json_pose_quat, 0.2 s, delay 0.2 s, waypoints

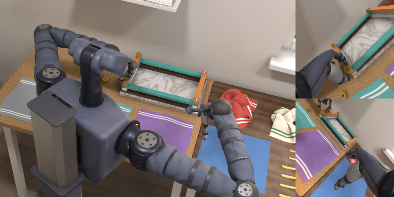R 405 -245 932, 0 0 -100, 74 67 0, 96, tips 15 -12 123, 21 106 124, 4 106 125, -13 107 122, -28 104 102. L 456 194 876, 0 0 -100, -98 -18 0, 37, tips 15 -21 124, 24 -73 125, 6 -73 125, -10 -40 66, -22 -39 60. Base. Camera -675 -733 2144, 59 42 -69, 63 -77 8
{"right": {"position": [0.405, -0.245, 0.932], "rotation": [0.000, -0.408, -0.913, 0.000], "gripper": 0.096, "thumb": [0.015, -0.012, 0.123], "index": [0.021, 0.106, 0.124], "middle": [0.004, 0.106, 0.125], "ring": [-0.013, 0.107, 0.122], "little": [-0.028, 0.104, 0.102]}, "left": {"position": [0.456, 0.194, 0.876], "rotation": [0.001, 0.770, -0.639, 0.000], "gripper": 0.037, "thumb": [0.015, -0.021, 0.124], "index": [0.024, -0.073, 0.125], "middle": [0.006, -0.073, 0.125], "ring": [-0.010, -0.040, 0.066], "little": [-0.022, -0.039, 0.060]}, "base": [0.000, 0.000, 0.000]}

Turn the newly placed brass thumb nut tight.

{"left": {"position": [0.456, 0.194, 0.873], "rotation": [0.001, 0.766, -0.643, -0.001], "thumb": [0.015, -0.020, 0.124], "little": [-0.021, -0.039, 0.060]}, "base": [0.001, 0.000, 0.000]}
